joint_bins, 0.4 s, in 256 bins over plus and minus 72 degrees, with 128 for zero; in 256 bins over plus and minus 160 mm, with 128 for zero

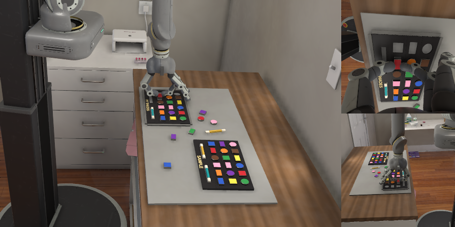R joints -30 45 -2 133 -26 -1 44, 388 171 29, 5 1 -100, 98 19 5, 10, tips 0 -19 158, 30 113 167, 0 14 160, -30 108 169. Torso joints 927. Base. Camera 517 -1406 899, -4 86 -52, 99 10 8

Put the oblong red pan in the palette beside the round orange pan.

126 129 127 128 129 127 128 0 128 128 128 128 128 128 128 128 128 128 128 128 128 128 128 128
